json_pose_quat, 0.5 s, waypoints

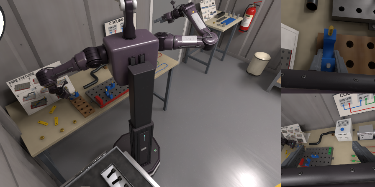R 374 -378 567, 62 61 -50, 51 -79 -33, 110. L 400 416 37, 18 -54 -82, -95 -31 0, 24. Base. Camera -818 340 1126, 64 -31 -70, -42 -91 0
{"right": {"position": [0.374, -0.378, 0.567], "rotation": [0.276, -0.850, -0.165, -0.418], "gripper": 0.110}, "left": {"position": [0.400, 0.416, 0.037], "rotation": [0.175, 0.772, -0.559, 0.244], "gripper": 0.024}, "base": [0.000, 0.000, 0.000]}

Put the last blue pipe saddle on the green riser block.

{"right": {"rotation": [0.276, -0.849, -0.165, -0.418]}, "left": {"position": [0.413, 0.352, 0.090], "rotation": [0.150, 0.828, -0.473, 0.262], "gripper": 0.015}}
